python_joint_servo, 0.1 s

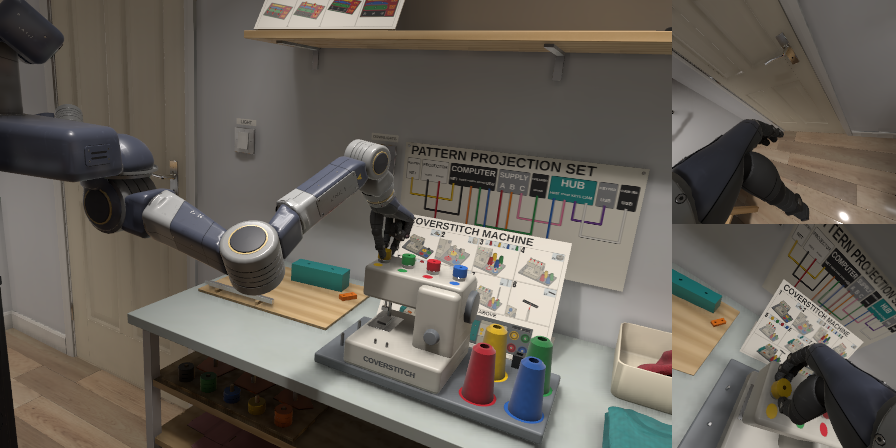R joints 95 83 -59 74 79 -81 -7, 397 -626 250, 0 1 -100, 95 -32 -1, 18, tips 5 31 122, 25 61 124, 7 67 125, -10 41 56, -22 41 51. L joints 57 95 -71 109 -116 99 -104, 488 271 251, 0 0 -100, -86 -50 0, 96, tips 15 12 123, 21 -106 124, 4 -106 125, -13 -107 122, -28 -104 102. Torso joints 540. Base. Camera -634 -875 579, 91 32 -25, 35 -94 6
right.servo_j([1.652, 1.456, -1.033, 1.287, 1.374, -1.410, -0.124])
right.gripper.move(0.018)
right.move_thumb(0.005, 0.031, 0.122)
right.move_index(0.025, 0.061, 0.124)
right.move_middle(0.007, 0.067, 0.125)
right.move_ring(-0.010, 0.041, 0.056)
right.move_little(-0.022, 0.041, 0.051)
left.servo_j([1.001, 1.660, -1.245, 1.901, -2.028, 1.729, -1.819])
left.gripper.move(0.096)
left.move_thumb(0.015, 0.012, 0.123)
left.move_index(0.021, -0.106, 0.124)
left.move_middle(0.004, -0.106, 0.125)
left.move_ring(-0.013, -0.107, 0.122)
left.move_little(-0.028, -0.104, 0.102)
torso.move(0.540)
base.move(0.000, 0.000, 0.000)

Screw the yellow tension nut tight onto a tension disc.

right.servo_j([1.672, 1.478, -1.088, 1.390, 1.223, -1.394, 0.233])
right.gripper.move(0.002)
right.move_thumb(0.021, 0.056, 0.113)
right.move_index(0.022, 0.052, 0.121)
right.move_middle(0.005, 0.051, 0.119)
right.move_ring(-0.010, 0.043, 0.056)
right.move_little(-0.021, 0.042, 0.051)
left.servo_j([1.000, 1.662, -1.242, 1.903, -2.025, 1.732, -1.817])
